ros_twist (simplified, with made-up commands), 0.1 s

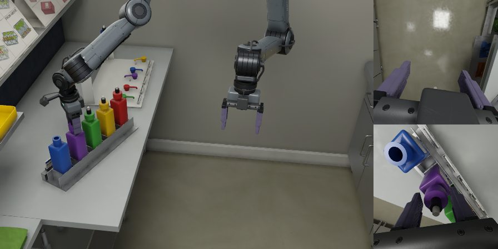R 523 -245 194, -1 0 -100, -37 -93 0, 52. L 343 352 359, 16 7 -99, 42 -91 0, 94. Base. Camera 1325 870 1183, -64 -48 -60, -60 80 1

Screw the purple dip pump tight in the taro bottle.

right_twist: {linear: {x: 0.000, y: 0.000, z: 0.000}, angular: {x: 0.03, y: -0.03, z: 0.38}}
right_gripper: {position: 0.052}
left_twist: {linear: {x: 0.000, y: 0.000, z: 0.000}, angular: {x: 0.00, y: 0.00, z: 0.00}}
left_gripper: {position: 0.094}
cmd_vel: {linear: {x: 0.000, y: 0.000}, angular: {z: 0.00}}
